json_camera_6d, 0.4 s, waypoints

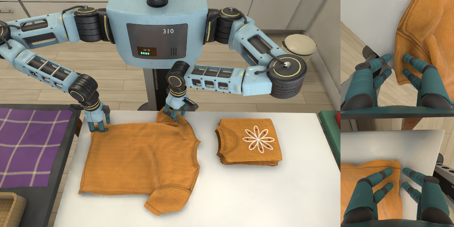R -270 46 844, 0 56 83, 2 -83 56, 20, tips 19 -17 130, 19 19 131, -19 19 131, -19 -18 130. L 25 -3 873, -2 56 83, -66 61 -43, 23, tips 18 20 131, 19 -20 131, -19 -20 131, -19 20 131. Base. Camera 749, -1 -54 -84
{"right": {"position": [-0.270, 0.046, 0.844], "rotation": [-1.000, -0.017, 0.015, 0.023, -0.826, 0.563], "gripper": 0.020, "thumb": [0.019, -0.017, 0.130], "index": [0.019, 0.019, 0.131], "middle": [-0.019, 0.019, 0.131], "ring": [-0.019, -0.018, 0.130]}, "left": {"position": [0.025, -0.003, 0.873], "rotation": [0.748, 0.554, -0.364, -0.663, 0.611, -0.432], "gripper": 0.023, "thumb": [0.018, 0.020, 0.131], "index": [0.019, -0.020, 0.131], "middle": [-0.019, -0.020, 0.131], "ring": [-0.019, 0.020, 0.131]}, "base": [0.000, 0.000, 0.000]}

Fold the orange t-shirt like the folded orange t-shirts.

{"right": {"position": [-0.271, 0.050, 0.846], "rotation": [-1.000, -0.014, 0.019, 0.023, -0.831, 0.555], "gripper": 0.000, "thumb": [0.019, -0.001, 0.124], "index": [0.019, -0.007, 0.119], "middle": [-0.019, -0.008, 0.119], "ring": [-0.019, 0.007, 0.119]}, "left": {"position": [0.023, 0.000, 0.872], "rotation": [0.748, 0.555, -0.364, -0.663, 0.612, -0.430], "gripper": 0.000, "thumb": [0.018, 0.004, 0.125], "index": [0.019, 0.003, 0.122], "middle": [-0.019, 0.003, 0.122], "ring": [-0.019, -0.003, 0.122]}, "base": [0.000, 0.000, 0.000]}
